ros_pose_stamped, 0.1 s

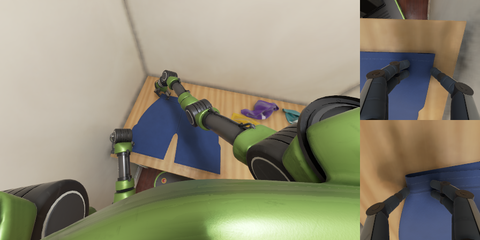R 705 -12 844, 0 0 -100, -51 -86 0, 42, tips 0 -30 145, 12 29 146, -12 29 146. L 386 273 844, 0 0 -100, 50 87 0, 42, tips 0 30 146, 12 -29 147, -12 -29 147. Base. Head -12 64. Camera 94 -12 1662, 43 -9 -90, -21 -98 0
right_pose: {position: {x: 0.7053, y: -0.0119, z: 0.8436}, orientation: {x: 0.964, y: -0.264, z: -0.001, w: 0.001}}
right_gripper: {position: 0.0417}
right_thumb: {thumb_x: 0.0000, thumb_y: -0.0299, thumb_z: 0.1455}
right_index: {index_x: 0.0115, index_y: 0.0289, index_z: 0.1463}
right_middle: {middle_x: -0.0115, middle_y: 0.0289, middle_z: 0.1463}
left_pose: {position: {x: 0.3857, y: 0.2733, z: 0.8437}, orientation: {x: -0.259, y: -0.966, z: 0.000, w: 0.001}}
left_gripper: {position: 0.0416}
left_thumb: {thumb_x: 0.0000, thumb_y: 0.0297, thumb_z: 0.1458}
left_index: {index_x: 0.0115, index_y: -0.0290, index_z: 0.1465}
left_middle: {middle_x: -0.0115, middle_y: -0.0290, middle_z: 0.1465}
base: {forward: 0.0000, left: 0.0000, turn_left: 0.000}
head: {pan: -0.211, tilt: 1.116}

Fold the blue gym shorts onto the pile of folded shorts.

right_pose: {position: {x: 0.7048, y: -0.0121, z: 0.8409}, orientation: {x: 0.964, y: -0.264, z: -0.001, w: 0.001}}
right_gripper: {position: 0.0421}
right_thumb: {thumb_x: 0.0000, thumb_y: -0.0301, thumb_z: 0.1448}
right_index: {index_x: 0.0115, index_y: 0.0293, index_z: 0.1463}
right_middle: {middle_x: -0.0115, middle_y: 0.0293, middle_z: 0.1463}
left_pose: {position: {x: 0.3856, y: 0.2740, z: 0.8415}, orientation: {x: -0.259, y: -0.966, z: 0.000, w: 0.000}}
left_gripper: {position: 0.0417}
left_thumb: {thumb_x: 0.0000, thumb_y: 0.0299, thumb_z: 0.1458}
left_index: {index_x: 0.0115, index_y: -0.0293, index_z: 0.1466}
left_middle: {middle_x: -0.0115, middle_y: -0.0293, middle_z: 0.1466}
